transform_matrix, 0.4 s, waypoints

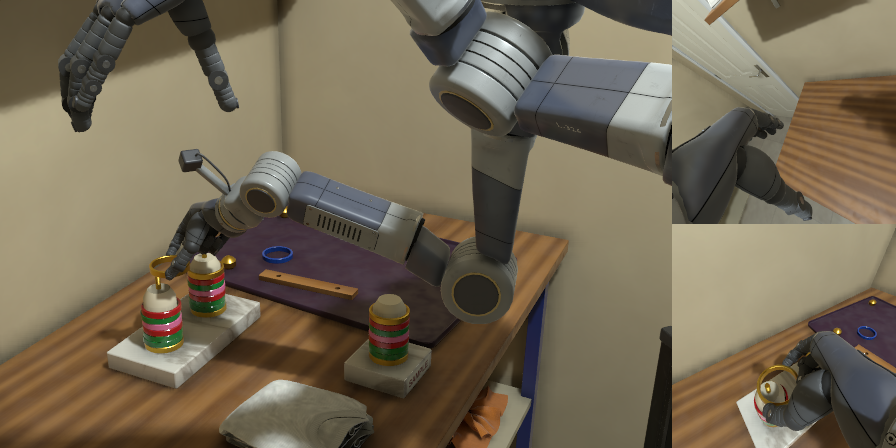R 469 -508 172, 61 -7 -79, -11 -99 0, 36, tips 17 12 124, 15 82 125, 6 45 66, -10 42 58, -22 41 52. L 513 -39 538, 0 0 -100, -100 0 0, 96, tips 15 12 123, 21 -106 124, 4 -106 125, -13 -107 122, -28 -104 102. Base. Camera 571 643 721, -27 -88 -40, -95 30 -1
right matrix: 0.784 -0.111 0.611 0.469 -0.086 -0.994 -0.070 -0.508 0.615 0.003 -0.789 0.172; gripper: 0.036; thumb: 0.017 0.012 0.124; index: 0.015 0.082 0.125; middle: 0.006 0.045 0.066; ring: -0.010 0.042 0.058; little: -0.022 0.041 0.052
left matrix: 0.000 -1.000 -0.001 0.513 -1.000 0.000 0.002 -0.039 -0.002 0.001 -1.000 0.538; gripper: 0.096; thumb: 0.015 0.012 0.123; index: 0.021 -0.106 0.124; middle: 0.004 -0.106 0.125; ring: -0.013 -0.107 0.122; little: -0.028 -0.104 0.102
base: 0.000 0.000 0.000

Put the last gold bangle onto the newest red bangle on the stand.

right matrix: 0.784 -0.120 0.609 0.489 -0.094 -0.993 -0.074 -0.510 0.613 0.001 -0.790 0.129; gripper: 0.021; thumb: 0.016 0.018 0.124; index: 0.015 0.076 0.125; little: -0.021 0.041 0.053
left matrix: 0.000 -1.000 -0.002 0.513 -1.000 0.000 0.001 -0.039 -0.001 0.002 -1.000 0.538
